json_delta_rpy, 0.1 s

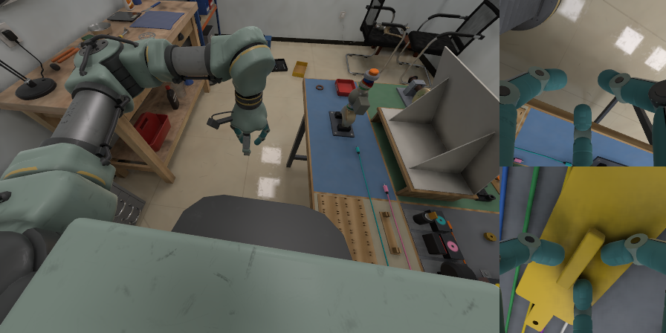R -117 -869 9, -3 -22 -98, 14 96 -22, 35, tips 0 -26 133, 22 13 133, -22 13 133. L 404 55 221, 0 0 -100, 50 87 0, 33, tips 0 24 146, 21 -12 146, -22 -13 147. Base. Camera 90 6 615, 51 8 -86, 14 -99 0

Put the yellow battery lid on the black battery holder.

{"right": {"grip": 0.21, "thumb": {"thumb_x": 0.0, "thumb_y": 5.1, "thumb_z": -0.6}, "index": {"index_x": -4.2, "index_y": -2.1, "index_z": -0.1}, "middle": {"middle_x": 4.2, "middle_y": -2.2, "middle_z": -0.2}}}
